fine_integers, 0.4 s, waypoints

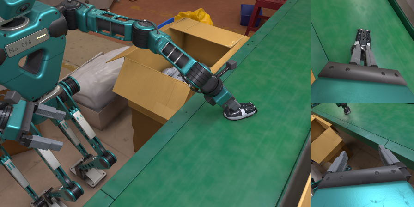R 409 -157 891, 57 62 -54, 71 -70 -6, 94. L 706 317 799, 41 56 -72, 81 -58 1, 16. Camera 918 -415 1434, -45 60 -66, 80 59 0
40944,-15723,89112,-22654,-9033,-12074,9400,70600,31726,79904,-23465,-12069,-9528,1564

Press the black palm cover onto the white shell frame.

41123,-15655,89057,-22677,-9030,-12028,9400,70656,31868,80553,-23497,-12236,-9185,5564
